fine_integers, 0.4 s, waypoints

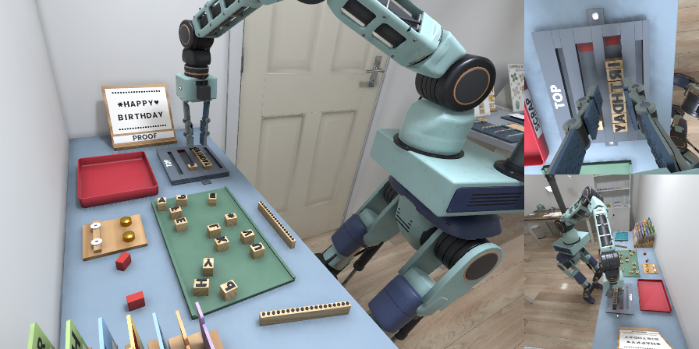R 550 -290 73, 1 1 -100, -89 -45 -1, 30. Base. Camera 546 547 427, -21 -85 -48, -98 19 9
54963,-29027,7348,-26638,16443,-122,2988,0,0,0

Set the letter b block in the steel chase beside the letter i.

52911,-18454,7348,-29679,10080,9,2988,1,-66,0
